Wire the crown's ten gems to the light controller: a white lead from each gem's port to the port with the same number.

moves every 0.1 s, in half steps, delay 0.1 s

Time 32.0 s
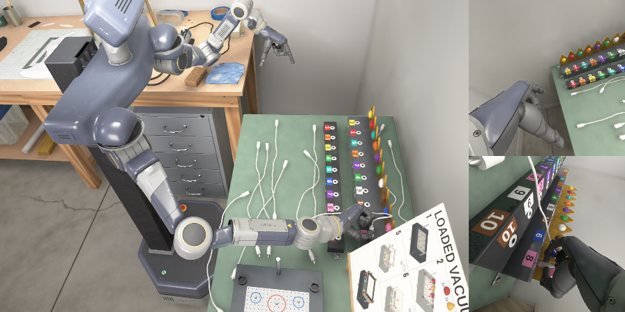C548 R578737377585543471535495594001t516534606i520555608m506545563r490543556l478542551e452693356 L521693535500597475400500498072t515512623i515394624m506456574r490460566l479461560e450701575

R498516496498500500500t505520488i503481486
R498520496
R498524496
R498524496
R496520498
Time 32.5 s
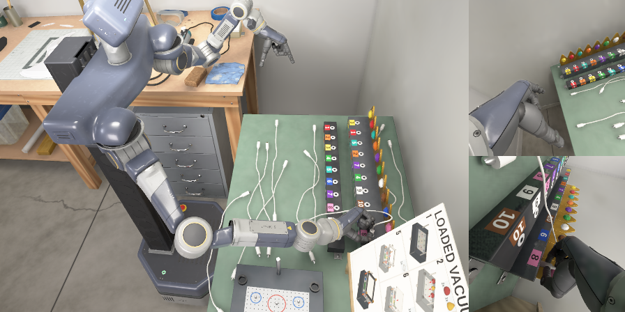C548 R578739377586542470535495594000t516535606i518556609m506545563r489543556l478542551e453695357 L521693535501597475400500498072t515512623i515394624m506456574r490460566l479461560e450701575

R496518498
R496510500
R496502500
hold
R496502500
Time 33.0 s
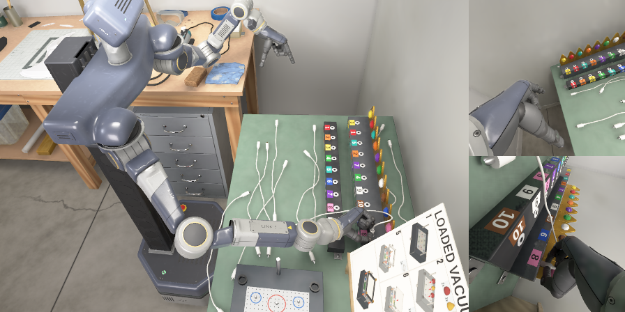C548 R578739377585543470535495594000t516535606i518556609m506545563r489543556l478542551e453694356 L521693535500597475400500498072t515512623i515394624m506456574r490460566l479461560e450701575

hold
Rt503519489r500501500
R496502500t502515492i503485490 Lt500496501i500504501
R496500500t501505497i501494497r500500499 Lt500488501i500511501
R496498500t500499500i500501500r500499500 Li500512501
R496496500t500498500i499502500 Lt500488499i500514495
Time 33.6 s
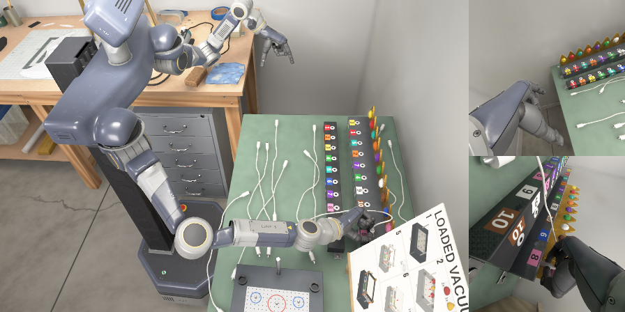C548 R578739377585543470535495594001t516535606i519556609m506545563r490543556l478542551e453694356 L521693535501597475400500498060t515504624i516403625m506456574r490460566l479461560e450701575

Rt500496500i499503500 Lt500490494i500513488
R496496500t500496500i499504500 Lt500487486i500513483
R494492502t500491500i499513499m500499505r500499504l501498502 L498500494500502500500t501489484i501510487
R484488505t501494500i499511499m500498507l500499503 L498510462506518506500t501490488i501510494
R472486508t501496500i499507499m500498508r500499507l501498506 L499522426511536511500t500491496i500503500
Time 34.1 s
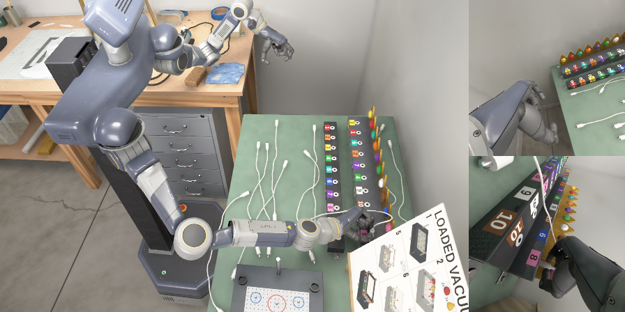C548 R577738377585543470535495594013t516527606i517566608m506544566r490541558l478541552e451693355 L521693534499597475400499500030t516486610i516424608m506456574r490460566l479461560e452701575

R463478510m500500506 L502530398511546517500t500494498i501503499m500500499r500500499l500500499
R455472515m500500504l500500503 L501534382509548521500t500497499i500503500m500501500r499500500l500501500
R449466517r500500502l500500502 L498538376507544524500t501498499m500501500r499500500l501500500e582478459
R449462517502504500500r500500502 L498538374503540524500i500503500m500500501r500500501l501500500e579480449
R443460514508520496500m500500501 L498538376499534522500t500498500r501500500e574490437
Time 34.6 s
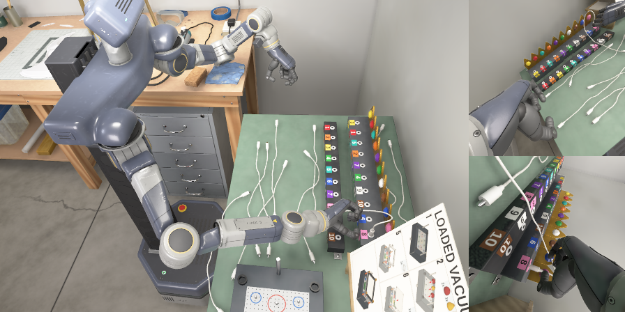C548 R566731381585543470535495593017t517525606i517570608m506543573r490541564l478539558e443684346 L521702505473596489410479540019t517478606i517430608m506457574r489460566l479461560e472696565

R433456510514538493500r500500502l501500501 L498538378499528516500t500496499i501505498m500499499l500500499e566498430
R418448509516548493500 L496538378497520512500t501490497i502510496m500500497r500500497l500500498e554504431
R406440508520552495500 L494538378494514506500t500499500i500501500m500500499r499500500l500500501e544508429
R398438502526554496500 L494538378492508502500i499496502m500500501r500500501l500500501e534514432
R399438494532552500500 L497536380488506499500e528516432
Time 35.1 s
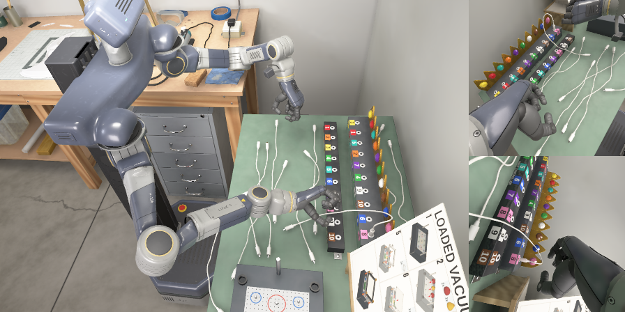C548 R544717383571545446567480571017t517525606i517570608m506543574r490541566l479539559e433678340 L520713471459591495425470558011t517472605i518436606m506457573r490460565l479461559e486696546

R415446485540548504500 L497538380486506497500e520520433
R432456476547544507500 L497538380484508495500e514522433
R442464472551536511500 L497538382480512495500e508522433
R448466471551530513500 L497538382478514495500e504522432
R450468469551524515500 L497538382476518498500e502520428
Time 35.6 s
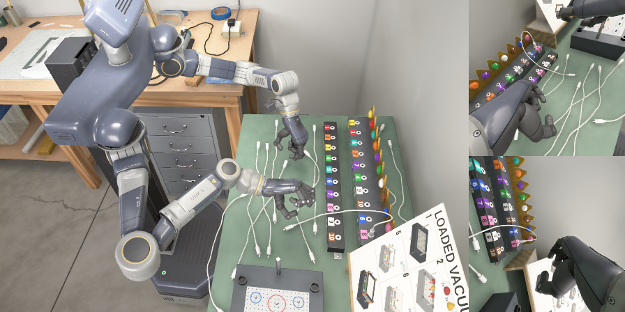C548 R523706377544573447590465528017t517525606i517570608m506543574r490541566l479539559e422676337 L519724437460590486431480569016t517475606i517431608m506456574r490460566l479461560e490701527

R452470469553518517500 L497540382476522498500e499518424
R452470469553516517500 L499550388476522498500e495516422
R450472469553516517500 L500562396478520497500e489516423
R448472469553514517500 L501576412482512497500e484520431
R448472469553516519500 L500586430486506497500e478522439
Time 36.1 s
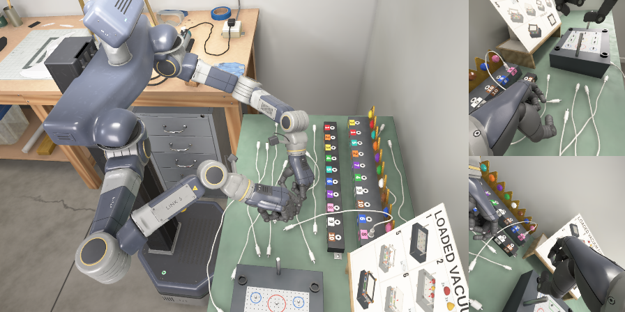C548 R509700369525595484596474496017t517525606i517570608m506543574r490541566l479539559e403671336 L518738406457587477446495584016t517475606i517431608m506456574r490460566l479461560e489705506

R450474471549518519500e458504507 L501578450
R452476475545518519500 L502562466
R457480479537520518500 L503536484
R465482482527520514500 L500514496498498498500
R479488491514514507500
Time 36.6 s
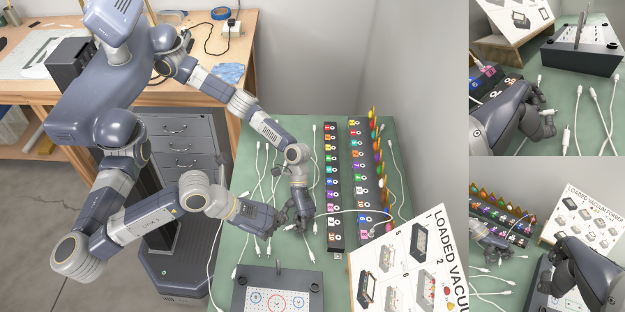C548 R496694362510597521596496472017t517525606i517570608m506543574r490541566l479539559e394671337 L518754395457586474447499585016t517475606i517431608m506456574r490460566l479461560e485707497

L500498504
R498500504
hold
hold
hold
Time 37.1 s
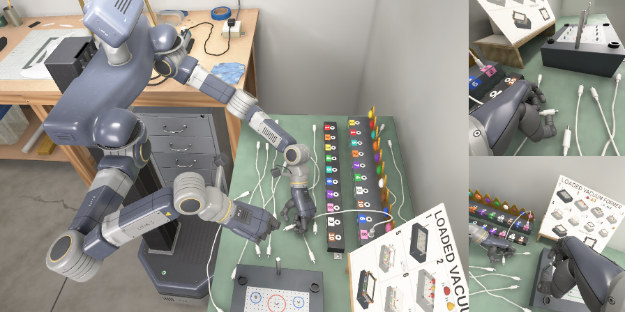C548 R494693362509596525595499468017t517525606i517570608m506543574r490541566l479539559e393671338 L518754395457587473447500585016t517475606i517431608m506456574r490460566l479461560e485708497

hold
R498500504 L498496504
hold
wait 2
L498512502t501495500i501505500
L500524502
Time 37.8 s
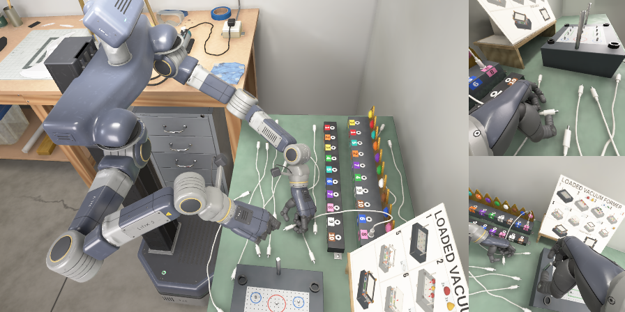C548 R494693362509597525595499468017t517525606i517570608m506543574r490541566l479539559e393671338 L518754395458587473447500585016t517475606i517431608m506456574r490460566l479461560e485708497

L500522502i501505500
L498514500t500498500i500505500
Li500505500
L498502502t500498500i500505500
Lt500497500i501505500
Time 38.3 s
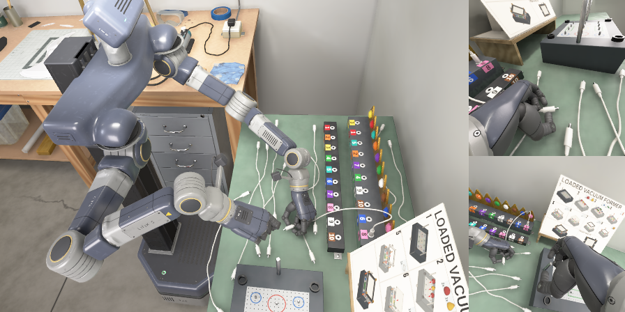C548 R494693362509597525595499468017t517525606i517570608m506543574r490541566l479539559e393671338 L518759395458587473447500585006t518469606i518440608m506456574r490460566l479461560e484709495

Lt500496500i501505500
Lt500496500i501505500
Lt500499499i500502499
Lt500494497i501507496m500500498r500499498l500500498
Lt501489494i502511493m500500497r500500497
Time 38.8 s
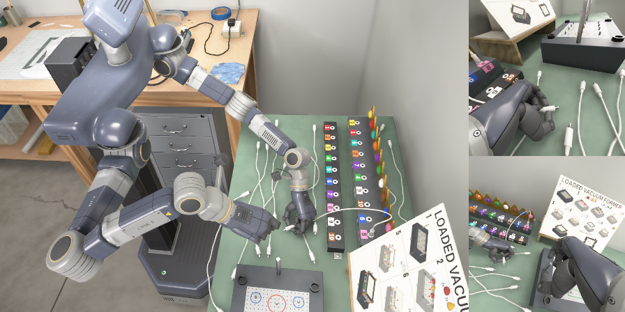C548 R494693362509597525595499468017t517525606i517570608m506543574r490541566l479539559e393671338 L519759395458587473447500585002t518467607i519444608m506456574r490460566l479461560e484708495

L498492504i502510494m500500497l501500497
L496482504t501488494i502511494m500500497r500500497
L498470502t501492496i501508496m500500497r500500497l501499497
L498460500t500495498i500506498m500500497
L498454500m500500497r500500497l500500498
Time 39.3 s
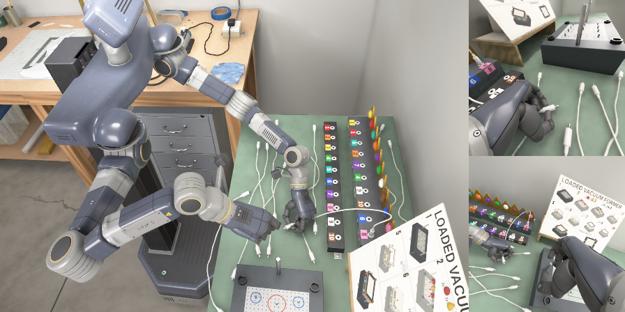C548 R494693362509596525595499468017t517525606i517570608m506543574r490541566l479539559e393671338 L518755395458587473447500585001t518466606i519445608m506456569r491460561l479460555e485708497

L498454502t500494497i501506497m500500497l500500498
L498460502m500500497r499500497l500500498
L498468502
L498482502m500499497r500499498l500499498
L498492502
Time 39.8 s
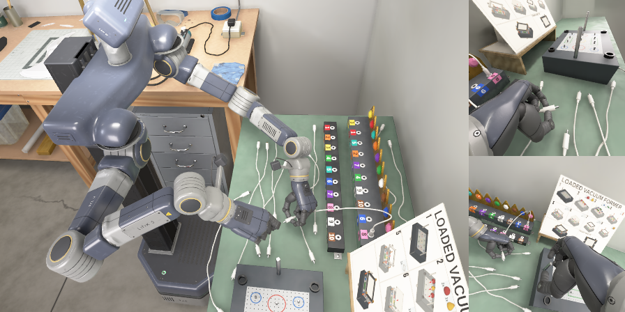C548 R494693362509597525595499468017t517525606i517570608m506543574r490541566l479539559e393671338 L518745395458587473447500585001t518466607i519445608m506456565r490460558l479460553e487705498

hold
Lr499499499l500499499
hold
hold
L502484506509508479500r500498499e516478503
L507470510519516457500
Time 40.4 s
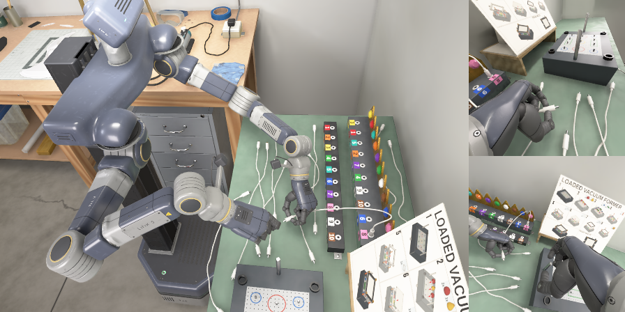C548 R494693362509597525595499468017t517525606i517570608m506543574r490541566l479539559e393671338 L518745395459587474447500585001t518466607i519445608m506455563r490458556l478458551e488704499

L509460515520516443500t500493497i501507497
L509458517518514435500i501506497
L509456519516512433500i501507496
L509458519514508435500t501491495i501509495
L511462519516506437500t501490495
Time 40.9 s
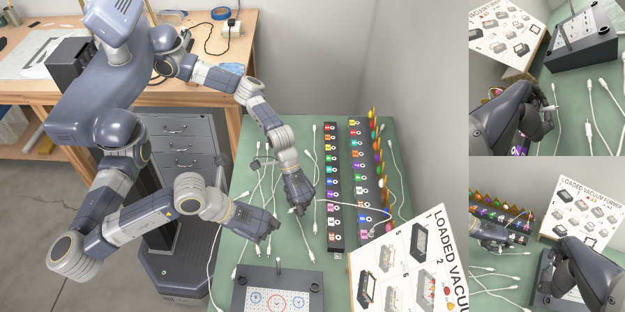C548 R494693362509596525595499468017t517525606i517570608m506543574r490541566l479539559e393671338 L524734400512599494462510592001t517466607i519445608m506455563r490457556l478458551e493697504

L515464519520506439500t501489494i502510494e512472503
L523472519520506439500t501488493i502511493e512474499
L533484518520508441500t501487493i502512493
L543500519520512443500t501489494i501510494
L555510521520516443500t501493496i497507496
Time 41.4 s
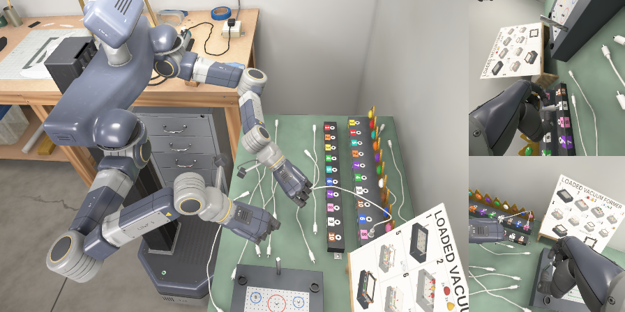C548 R494693362509596525595499468017t517525606i517570608m506543574r490541566l479539559e393672338 L532727405564577507475512596001t517466607i522445608m506455563r490457556l478458551e496692505

L571526518517518447500t502494497i498505497
L583536513513518453500e495514514
L579540507506514470500t501493497i501506497e494512504
R498498502 L568540500501508488500t501492496i502508496e493510488
L548540497498504498500t501491495i502509495
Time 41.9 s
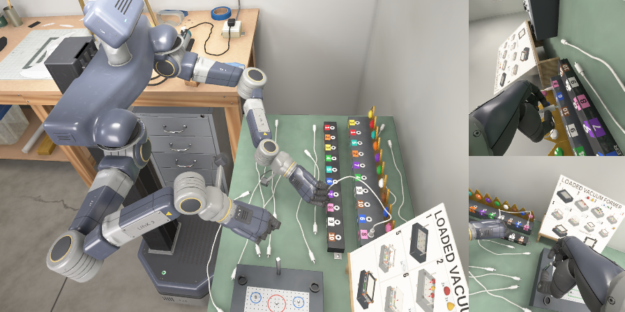C548 R494693362509597525595499468017t517525606i517570608m506543574r490541566l479539559e393671338 L554734407589546503493506600001t518466607i519445608m506455563r490457556l478458551e494695507

L528536496498502500500t501489495i502510495
L512524499t501491495i501509495
L502512502t501494497i500506497
L498504504
L498502502
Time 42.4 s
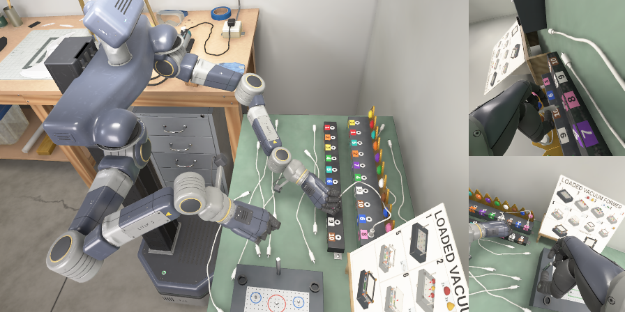C548 R494693362509597525595499468017t517525606i517570608m506543574r490541566l479539559e393671338 L559742406589546502494507600001t518466607i520445608m506455563r490457556l478458551e493698504

hold
hold
hold
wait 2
L500504504
L502508504
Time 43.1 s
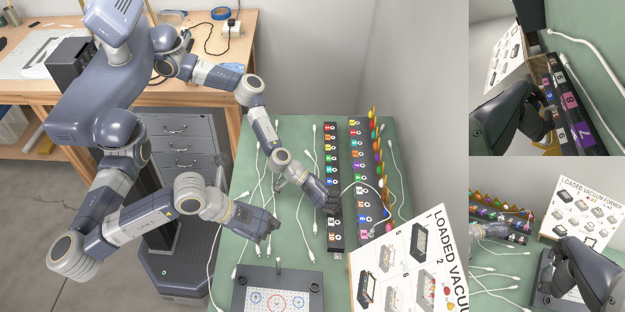C548 R494693362509597525595499468017t517525606i517570608m506543574r490541566l479539559e393671338 L559742406589546502494507600001t518466607i519445608m506455563r490457556l478458551e492698504

L500508504
L498506502
L498504502
L498504502
L498504502
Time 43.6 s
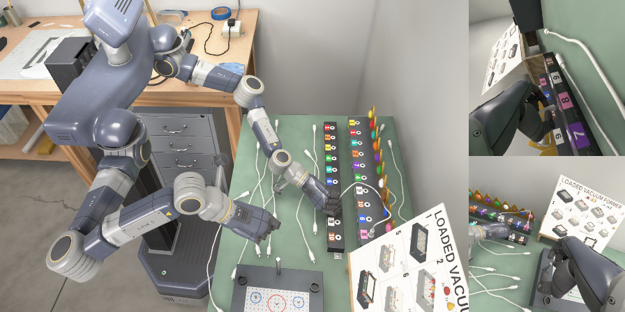C548 R494693362509597525595499468017t517525606i517570608m506543574r490541566l479539559e393671338 L560744407589546502494507600001t518466607i519445608m506455563r490457556l478458551e492700504

L498504502
Lt500493497
Lt501492496i501508496
Lt501491495i501509495
Lt501489494i501510494
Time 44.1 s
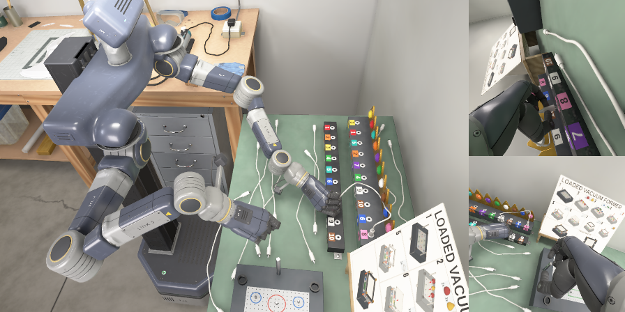C548 R494693362509597525595499468017t517525606i517570608m506543574r490541566l479539559e393671338 L560745406589546502494507600001t518466607i519445608m506455563r490457556l478458551e492700504

Lt501486493i502512493
L498506502t502481488i504517488
L496510502t503480488i504518488
L496516504i504519487
L496518504
